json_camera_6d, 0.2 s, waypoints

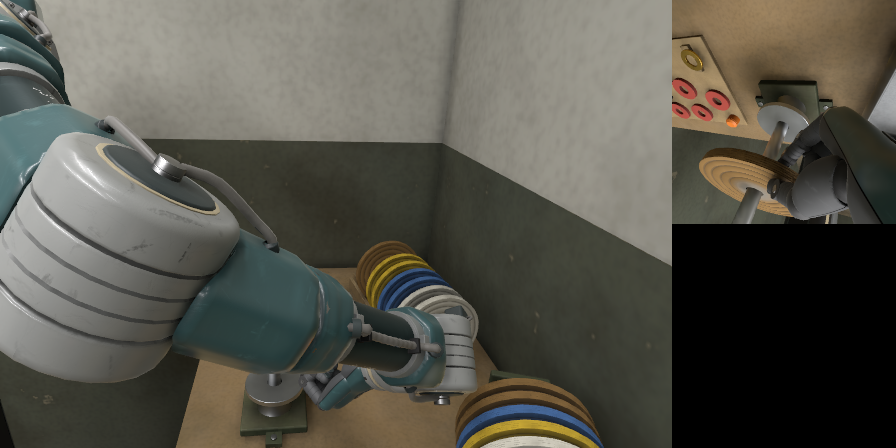R -41 165 595, -75 -30 60, -7 92 38, 0, tips 15 37 124, 16 58 125, 7 45 63, -10 43 56, -22 42 51. Base. Camera 527, 4 -93 -36
{"arm": {"position": [-0.041, 0.165, 0.595], "rotation": [0.663, -0.240, 0.709, -0.070, 0.923, 0.377], "gripper": 0.000, "thumb": [0.015, 0.037, 0.124], "index": [0.016, 0.058, 0.125], "middle": [0.007, 0.045, 0.063], "ring": [-0.010, 0.043, 0.056], "little": [-0.022, 0.042, 0.051]}, "base": [0.000, 0.000, 0.000]}

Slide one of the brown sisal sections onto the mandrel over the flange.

{"arm": {"position": [-0.041, 0.198, 0.608], "rotation": [0.662, -0.245, 0.708, 0.010, 0.948, 0.318], "gripper": 0.000, "thumb": [0.019, 0.061, 0.113], "index": [0.021, 0.034, 0.114], "middle": [0.007, 0.045, 0.063], "ring": [-0.010, 0.043, 0.056], "little": [-0.021, 0.041, 0.051]}, "base": [0.000, 0.000, 0.000]}
